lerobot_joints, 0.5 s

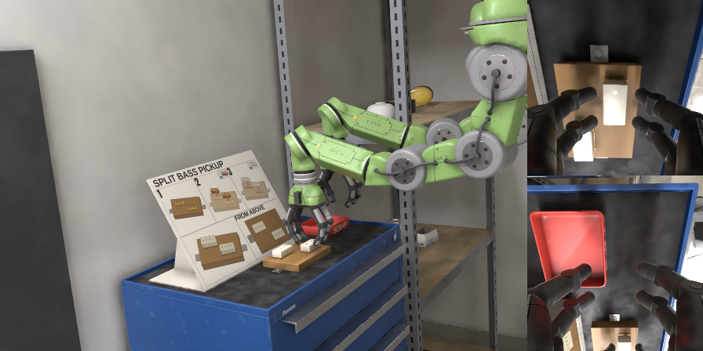R joints 3 -19 89 42 121 146 -41, 495 -217 1063, 0 0 -100, -94 34 0, 50, tips 18 -33 146, 18 33 147, -18 33 147, -18 -33 147. L joints -25 15 49 41 50 -135 54, 549 -18 1012, 0 0 -100, -93 36 0, 41, tips 18 29 146, 18 -28 146, -18 -28 146, -18 29 146. Torso joints 832. Base. Camera 227 1499 1484, 27 -94 -19, -96 -26 -9
{"right_j1.pos": 2.5, "right_j2.pos": -19.0, "right_j3.pos": 88.7, "right_j4.pos": 42.3, "right_j5.pos": 121.4, "right_j6.pos": 145.9, "right_j7.pos": -41.1, "right_grip.pos": 39, "right_thumb_x.pos": 18.4, "right_thumb_y.pos": -33.1, "right_thumb_z.pos": 146.4, "right_index_x.pos": 18.4, "right_index_y.pos": 32.6, "right_index_z.pos": 146.6, "right_middle_x.pos": -18.4, "right_middle_y.pos": 32.6, "right_middle_z.pos": 146.7, "right_ring_x.pos": -18.4, "right_ring_y.pos": -32.6, "right_ring_z.pos": 146.7, "left_j1.pos": -24.7, "left_j2.pos": 15.2, "left_j3.pos": 49.2, "left_j4.pos": 41.5, "left_j5.pos": 50.0, "left_j6.pos": -134.5, "left_j7.pos": 53.9, "left_grip.pos": 32, "left_thumb_x.pos": 18.5, "left_thumb_y.pos": 28.8, "left_thumb_z.pos": 146.3, "left_index_x.pos": 18.4, "left_index_y.pos": -28.1, "left_index_z.pos": 146.2, "left_middle_x.pos": -18.4, "left_middle_y.pos": -27.9, "left_middle_z.pos": 146.0, "left_ring_x.pos": -18.4, "left_ring_y.pos": 28.6, "left_ring_z.pos": 146.5, "t1.pos": 832.1, "forward.pos": 0.0, "left.pos": 0.0, "turn_left.pos": 0.0}

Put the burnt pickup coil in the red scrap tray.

{"right_j1.pos": 2.5, "right_j2.pos": -19.2, "right_j3.pos": 88.8, "right_j4.pos": 42.4, "right_j5.pos": 121.4, "right_j6.pos": 145.9, "right_j7.pos": -41.1, "right_grip.pos": 39, "right_thumb_x.pos": 18.4, "right_thumb_y.pos": -32.9, "right_thumb_z.pos": 146.4, "right_index_x.pos": 18.4, "right_index_y.pos": 32.9, "right_index_z.pos": 146.7, "right_middle_x.pos": -18.4, "right_middle_y.pos": 33.0, "right_middle_z.pos": 146.7, "right_ring_x.pos": -18.4, "right_ring_y.pos": -33.0, "right_ring_z.pos": 146.7, "left_j1.pos": -24.7, "left_j2.pos": 15.2, "left_j3.pos": 47.7, "left_j4.pos": 41.9, "left_j5.pos": 48.7, "left_j6.pos": -132.5, "left_j7.pos": 52.5, "left_grip.pos": 28, "left_thumb_x.pos": 18.5, "left_thumb_y.pos": 25.5, "left_thumb_z.pos": 146.8, "left_index_x.pos": 18.4, "left_index_y.pos": -24.7, "left_index_z.pos": 146.5, "left_middle_x.pos": -18.4, "left_middle_y.pos": -25.3, "left_middle_z.pos": 146.3, "left_ring_x.pos": -18.4, "left_ring_y.pos": 24.6, "left_ring_z.pos": 146.7, "t1.pos": 832.1, "forward.pos": 0.1, "left.pos": 0.0, "turn_left.pos": 0.0}
